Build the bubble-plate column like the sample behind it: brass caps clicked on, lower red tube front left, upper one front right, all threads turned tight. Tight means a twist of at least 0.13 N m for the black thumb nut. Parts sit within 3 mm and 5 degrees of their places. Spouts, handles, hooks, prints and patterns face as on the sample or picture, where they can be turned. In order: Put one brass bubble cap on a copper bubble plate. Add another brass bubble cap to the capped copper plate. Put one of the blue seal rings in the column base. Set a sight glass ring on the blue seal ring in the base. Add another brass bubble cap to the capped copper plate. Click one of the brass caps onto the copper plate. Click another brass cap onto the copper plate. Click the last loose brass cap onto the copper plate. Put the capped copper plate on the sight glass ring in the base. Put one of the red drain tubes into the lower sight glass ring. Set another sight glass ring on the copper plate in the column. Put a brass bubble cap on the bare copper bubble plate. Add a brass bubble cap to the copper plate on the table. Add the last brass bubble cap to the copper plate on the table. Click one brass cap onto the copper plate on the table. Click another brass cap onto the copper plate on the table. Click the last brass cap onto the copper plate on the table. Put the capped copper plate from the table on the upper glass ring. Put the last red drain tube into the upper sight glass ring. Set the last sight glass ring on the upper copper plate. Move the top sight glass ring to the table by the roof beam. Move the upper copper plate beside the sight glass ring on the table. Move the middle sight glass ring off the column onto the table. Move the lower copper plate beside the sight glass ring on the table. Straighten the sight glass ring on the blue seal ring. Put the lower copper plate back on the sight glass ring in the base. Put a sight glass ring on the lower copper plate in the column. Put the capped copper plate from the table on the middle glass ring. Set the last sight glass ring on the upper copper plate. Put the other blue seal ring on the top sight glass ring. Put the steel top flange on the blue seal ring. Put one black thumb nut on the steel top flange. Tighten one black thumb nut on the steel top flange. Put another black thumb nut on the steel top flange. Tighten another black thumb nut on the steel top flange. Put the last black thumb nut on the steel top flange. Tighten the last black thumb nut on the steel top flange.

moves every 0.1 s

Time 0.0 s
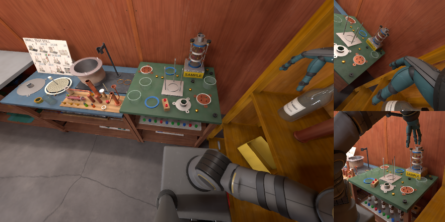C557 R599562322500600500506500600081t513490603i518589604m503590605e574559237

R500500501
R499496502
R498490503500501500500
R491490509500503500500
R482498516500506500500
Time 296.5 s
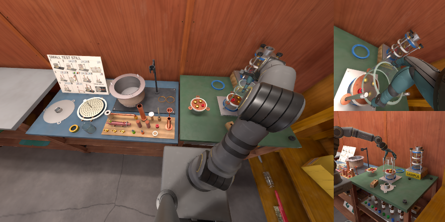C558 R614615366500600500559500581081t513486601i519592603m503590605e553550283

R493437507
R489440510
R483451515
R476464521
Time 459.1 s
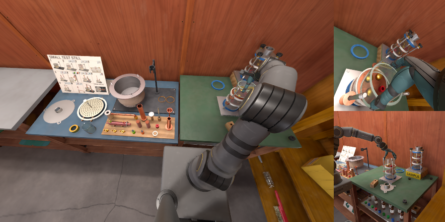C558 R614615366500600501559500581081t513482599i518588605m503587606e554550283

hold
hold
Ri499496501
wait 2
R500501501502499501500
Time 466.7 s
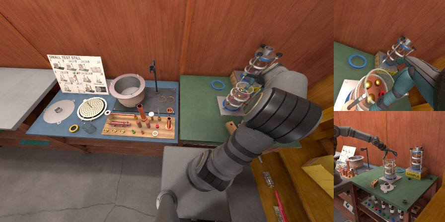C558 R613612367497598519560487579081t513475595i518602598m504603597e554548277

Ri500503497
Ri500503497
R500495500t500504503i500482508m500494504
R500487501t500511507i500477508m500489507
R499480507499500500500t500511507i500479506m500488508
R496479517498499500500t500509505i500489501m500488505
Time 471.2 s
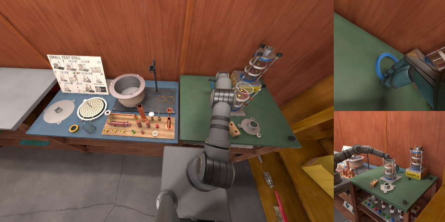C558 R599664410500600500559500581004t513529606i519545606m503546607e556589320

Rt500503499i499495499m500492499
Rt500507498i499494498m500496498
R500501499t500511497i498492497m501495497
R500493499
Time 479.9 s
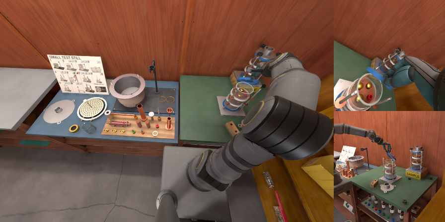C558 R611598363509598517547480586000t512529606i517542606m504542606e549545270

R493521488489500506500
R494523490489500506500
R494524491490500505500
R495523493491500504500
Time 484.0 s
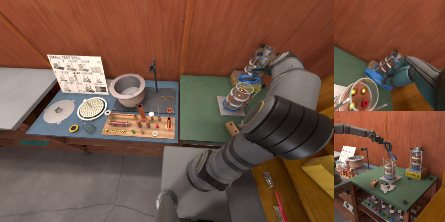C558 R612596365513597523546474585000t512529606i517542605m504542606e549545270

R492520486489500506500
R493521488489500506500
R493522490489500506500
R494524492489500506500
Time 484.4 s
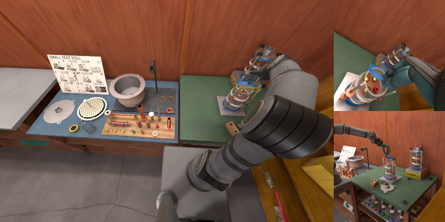C558 R609603360505599510547489587000t512529606i517542605m504542606e549545271

R496523493491500505500
R497521495493500503500
R498518496496500502500
R498514498
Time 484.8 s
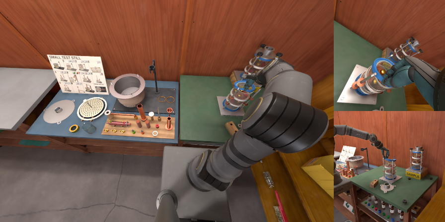C558 R608610357501600501548499588000t512529606i517542605m504542605e550546273

R499509499
hold
hold
hold
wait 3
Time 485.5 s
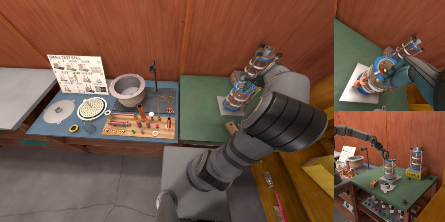C558 R607613357500600500548500588000t512529606i517542605m504542605e550546273

R502492502502500499500
R504484504504500498500
R505476507507500497500
R506473508508500496500
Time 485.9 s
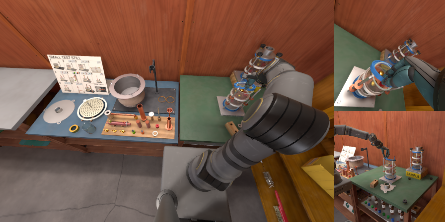C558 R608609358502600504547495588000t512529606i517542605m504542605e550546272

R506471509509500495500
R507471510509500495500
R508471513510500495500
R509473514510500494500
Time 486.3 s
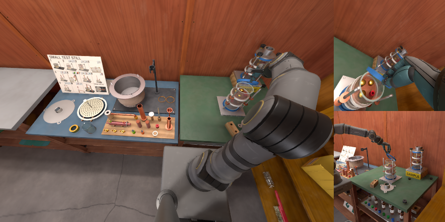C558 R611597363509598517547481586000t512529606i517542605m504542606e549545270

R510475515511500494500
R509477514510500494500
R508481512509500496500
R505486509507500497500
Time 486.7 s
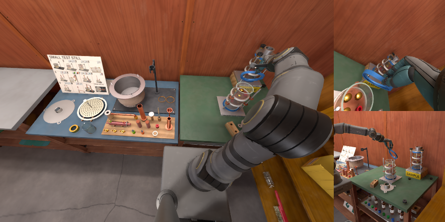C558 R614589368515595528545468583000t512529606i517542605m504542606e549545271

R503492505
hold
hold
hold
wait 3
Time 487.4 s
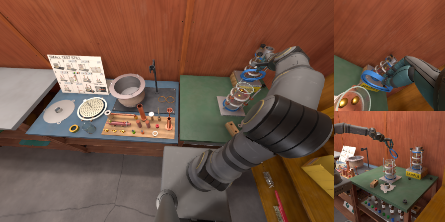C558 R615588369516594530545466583000t512529606i517542605m504542606e549545271

R500505501
R500509500
R499512499499500500500
R498511497498500500500
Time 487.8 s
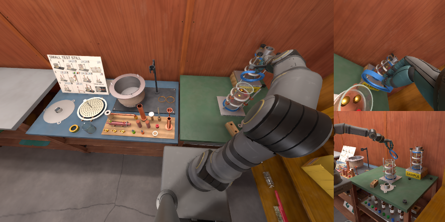C558 R615591368516594530545466583000t512529606i517542605m504542606e549545271

R495512493495500502500
R492514488492500504500
R491517486490500505500
R491519485489500506500
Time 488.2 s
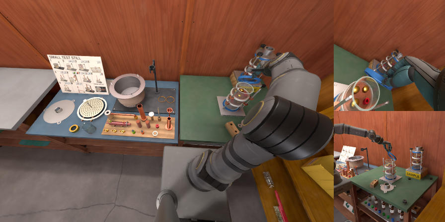C558 R612596364512597521546476586000t512529606i517542605m504542606e549545270

R492521487489500506500
R492521488489500506500
R493522490489500506500
R494523491489500505500
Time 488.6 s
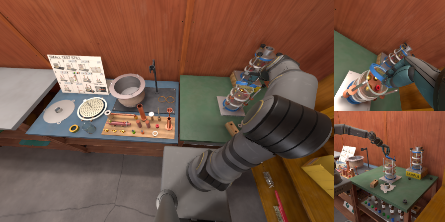C558 R609604359504600508547491588000t512529606i517542605m504542606e549545271

R496523493491500505500
R497521495493500504500
R498518497
R499514498
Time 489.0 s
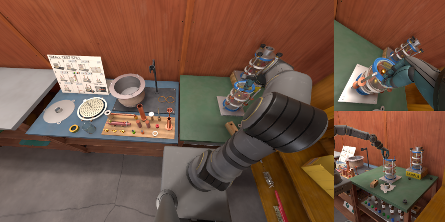C558 R607611357500600500547500588000t512529606i517542605m504542605e550546273

R499508499
R500504499
hold
hold
hold
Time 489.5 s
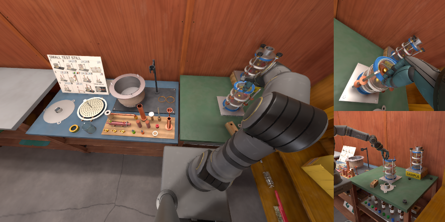C558 R607613357500600500547500588000t512529606i517542605m504542605e550546273

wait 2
R501492503502500499500
R503484505504500498500
R504476507506500496500
R506473508507500496500
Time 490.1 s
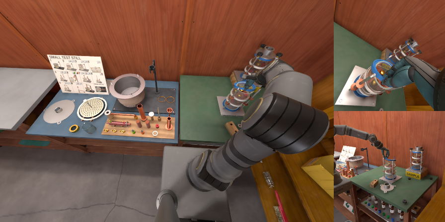C558 R608609358502600504547495588000t512529606i517542605m504542605e550546272

R506471510508500495500
R507471511509500495500
R508471513510500494500
R509473514511500494500
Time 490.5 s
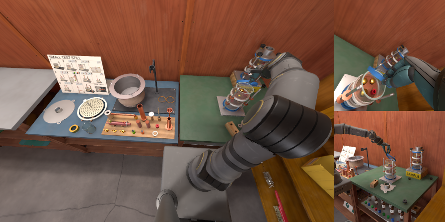C558 R611599362509599514547483587000t512529606i517542605m504542606e549545271

R510474515511500494500
R509477514511500495500
R508481512509500496500
R506486509507500497500
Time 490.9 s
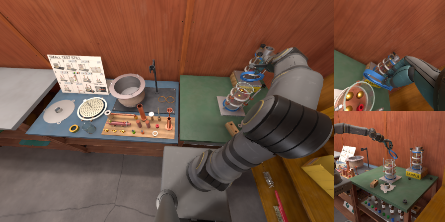C558 R614591367514596526545471584000t512529606i517542605m504542606e549545271

hold
hold
hold
hold
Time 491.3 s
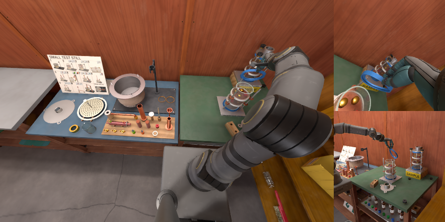C558 R615588369516594530545466583000t512529606i517542605m504542606e549545271

hold
hold
hold
R500504499
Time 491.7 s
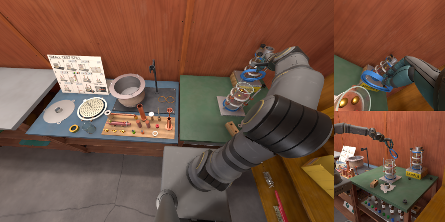C558 R615588369516594530545466583000t512529606i517542605m504542606e549545271

R501508498
R500511497499500500500
R499511496498500501500
R495512492495500503500
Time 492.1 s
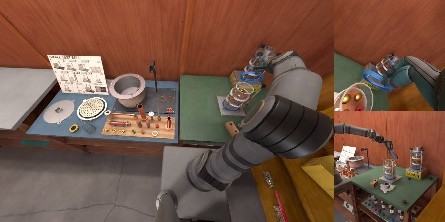C558 R615591368516594529545467583000t512529606i517542605m504542606e549545271

R492514488492500504500
R490516486490500505500
R491518486489500505500
R492520487489500506500
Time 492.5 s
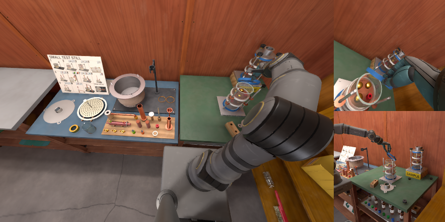C558 R611598362510598517546480586000t512529606i517542605m504542606e549545270

R492522488489500506500
R493523490489500506500
R494523491490500506500
R496522494491500505500
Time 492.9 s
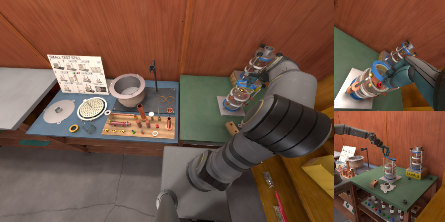C558 R608606358503600505547494588000t512529606i517542605m504542606e549545271

R497521495493500504500
R498518498
R499515499498500501500
R500509500
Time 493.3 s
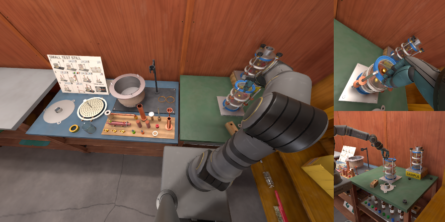C558 R608612357500600500547500588000t512529606i517541605m504542605e550546273

hold
hold
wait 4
R501500499500499500500
R501500498
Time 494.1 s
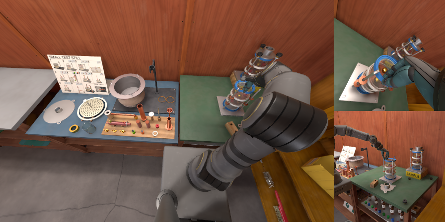C558 R608613357500600500547500588000t512529606i517541605m504542605e551546273

R502500497500499500500
R501500497500499500500
R501500498
hold
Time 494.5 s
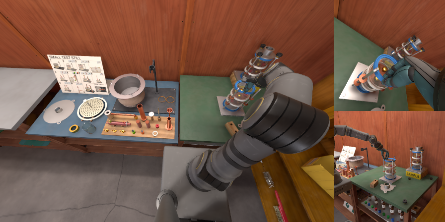C558 R608613356500600500546500589000t512529606i517541605m504542605e550546273

hold
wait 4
R501500499500498500500
R503500499
R503500499500498500500
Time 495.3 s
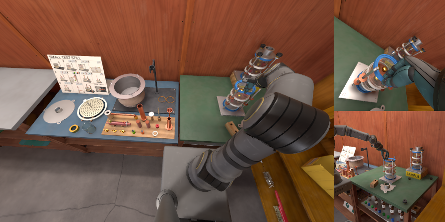C558 R608613355500600500544500590000t512529606i517541605m504542605e551546273

hold
hold
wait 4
R500500499500499500500
R500501499500498500500
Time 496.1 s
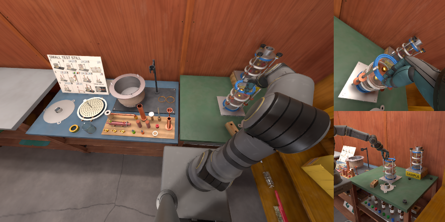C558 R609613355500600500544500590000t512529606i517541605m504542605e551546273

hold
hold
R500500500
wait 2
Rt501509497i500496498m500499499
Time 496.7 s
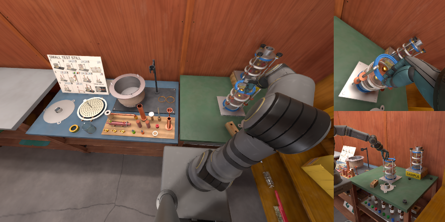C558 R609613355500600500542500591000t512529606i517541605m504542605e551546272

Rt501502498i501504500m500506500
Rt501495499i501515502m500513500
Rt501492499i500516501m500514500
Rt500491500i499512500
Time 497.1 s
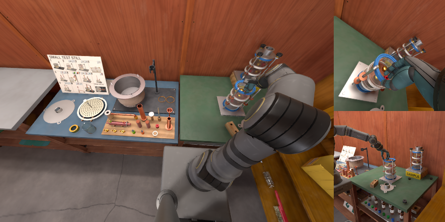C558 R609613355500600500542500591017t513525604i518555606m504554605e551546272

hold
hold
hold
R500497500
R500492500
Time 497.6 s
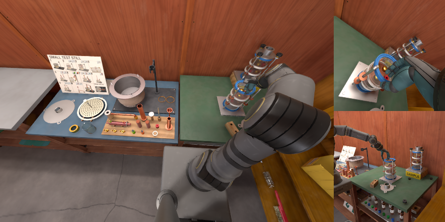C558 R609613355500600500542500591024t513521604i517558606m504557605e551546272

R500487500
R501483501
R501484501
R501487501
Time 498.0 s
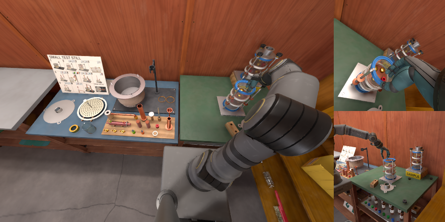C558 R609608355500600500542500591024t513521604i517558606m504557605e550546272

R500491500
hold
hold
hold
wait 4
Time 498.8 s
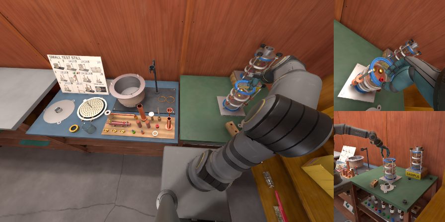C558 R609606355500600500542500591024t513521604i517558606m504557605e550545271

R492500505
R484500510
R475501515
R471501516
